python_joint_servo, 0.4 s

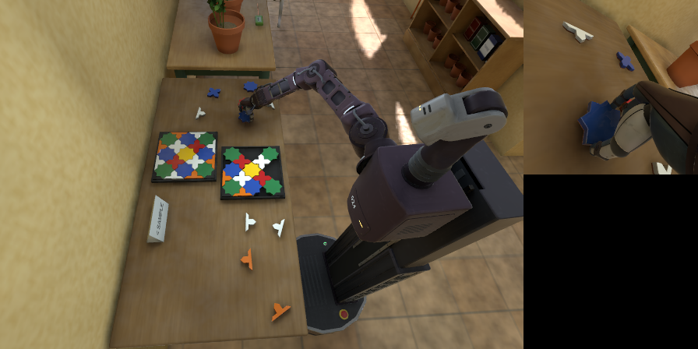R joints 58 83 -107 65 55 -21 78, 342 -654 33, 0 0 -100, 56 -83 0, 37, tips 12 5 105, 14 73 106, 5 37 57, -8 34 51, -17 33 46. Torso joints 738. Base. Camera 455 254 979, -12 -52 -85, -99 14 6
arm.servo_j([1.013, 1.457, -1.865, 1.130, 0.969, -0.362, 1.369])
arm.gripper.move(0.037)
arm.move_thumb(0.012, 0.005, 0.105)
arm.move_index(0.014, 0.073, 0.106)
arm.move_middle(0.005, 0.037, 0.057)
arm.move_ring(-0.008, 0.034, 0.051)
arm.move_little(-0.017, 0.033, 0.046)
torso.move(0.738)
base.move(0.000, 0.000, 0.000)

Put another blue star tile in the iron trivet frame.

arm.servo_j([1.028, 1.601, -1.804, 1.519, 0.639, -0.473, 1.525])
arm.gripper.move(0.022)
arm.move_thumb(0.013, 0.019, 0.104)
arm.move_index(0.013, 0.059, 0.104)
arm.move_middle(0.005, 0.037, 0.053)
arm.move_ring(-0.008, 0.034, 0.048)
arm.move_little(-0.018, 0.034, 0.043)
